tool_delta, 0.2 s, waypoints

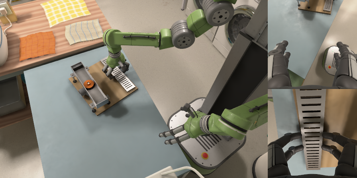R -97 903 724, 0 100 0, -81 0 -59, 48, tips 18 -33 133, 18 31 131, -18 32 131, -18 -31 131. L 158 754 349, -49 79 36, 64 4 77, 126, tips 18 74 147, 18 -74 147, -18 -74 147, -18 74 147. Base. Camera 916, 0 82 57, 100 0 0

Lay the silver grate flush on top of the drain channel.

R500500501500500500483t500505497i500493498m500493498r500507498 L500500500500500500500 B500500500
